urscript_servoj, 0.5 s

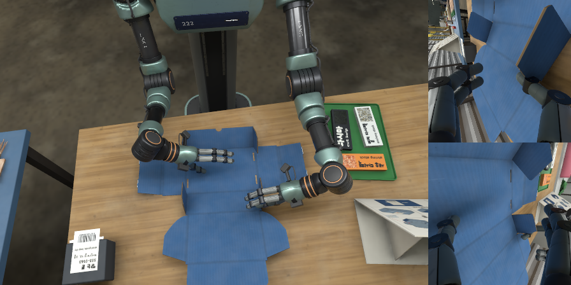R joints 20 -7 95 45 -104 -70, 512 -19 72, 3 76 -64, 2 64 76, 126, tips 0 -71 146, 12 74 147, -12 74 147. L joints 44 6 53 64 -91 -83, 651 96 94, 10 -86 -50, -5 50 -86, 50, tips 0 34 146, 12 -33 146, -12 -33 146. Torso joints 661. Base. Camera 853 8 922, -44 -3 -90, 5 100 -5
servoj([0.3416, -0.1196, 1.6512, 0.7835, -1.8142, -1.2289]) # right
rq_move(0) # right
set_thumb([0.000, -0.071, 0.146]) # right
set_index([0.012, 0.074, 0.147]) # right
set_middle([-0.012, 0.074, 0.147]) # right
servoj([0.7663, 0.1094, 0.9268, 1.1185, -1.5929, -1.4498]) # left
rq_move(154) # left
set_thumb([0.000, 0.034, 0.146]) # left
set_index([0.012, -0.033, 0.146]) # left
set_middle([-0.012, -0.033, 0.146]) # left
set_torso([0.661])
set_base([0.000, 0.000, 0.0000])

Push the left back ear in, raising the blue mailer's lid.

servoj([0.3237, -0.0974, 1.5999, 0.8321, -1.7636, -1.2690]) # right
set_thumb([0.000, -0.099, 0.131]) # right
servoj([0.5335, 0.1746, 1.2871, 1.3275, -1.6058, -1.3060]) # left
rq_move(153) # left
set_thumb([0.000, 0.034, 0.145]) # left
set_torso([0.660])
set_base([0.000, 0.000, 0.0003])
